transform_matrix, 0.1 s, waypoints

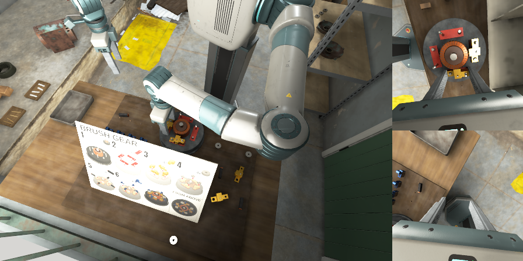R 435 -273 153, 0 0 -100, -76 -65 0, 72. L 505 60 80, 0 0 -100, 95 32 0, 62. Base. Camera 729 333 746, -37 -23 -90, -58 81 3
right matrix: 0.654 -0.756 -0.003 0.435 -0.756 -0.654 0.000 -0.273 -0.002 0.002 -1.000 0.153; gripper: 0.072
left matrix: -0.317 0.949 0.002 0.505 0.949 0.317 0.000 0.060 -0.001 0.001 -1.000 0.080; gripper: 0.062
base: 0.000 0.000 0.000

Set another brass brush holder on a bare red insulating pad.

right matrix: 0.654 -0.756 -0.002 0.435 -0.756 -0.654 0.000 -0.272 -0.001 0.001 -1.000 0.153
left matrix: -0.323 0.947 0.005 0.505 0.947 0.323 0.000 0.060 -0.002 0.004 -1.000 0.080; gripper: 0.072
